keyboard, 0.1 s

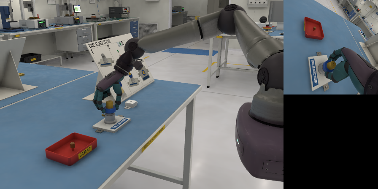R -122 378 956, 2 100 1, -92 2 -38, 36, tips 14 20 124, 24 72 125, 6 71 125, -10 42 57, -22 41 51. Base. Camera 444, 0 32 95, 100 1 0

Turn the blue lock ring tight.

> e7 x15 ring -1 1 0
